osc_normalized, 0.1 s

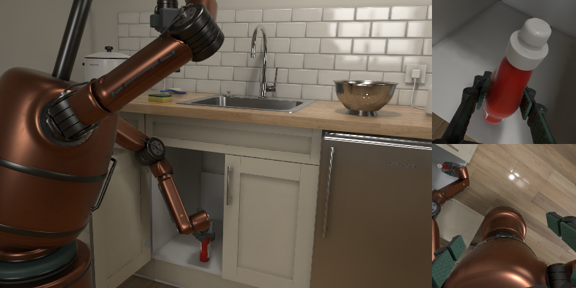R 438 -96 1073, 0 0 -100, 5 -100 0, 138. L 731 335 275, 34 68 -65, 89 -45 0, 48. Camera 120 -1316 1124, 36 91 -22, 93 -36 2

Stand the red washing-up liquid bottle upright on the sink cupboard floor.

[0.000, 0.000, 0.000, 0.000, 0.000, 0.000, -1.00, 0.000, 0.000, 0.000, 0.000, 0.000, 0.000, 0.03]
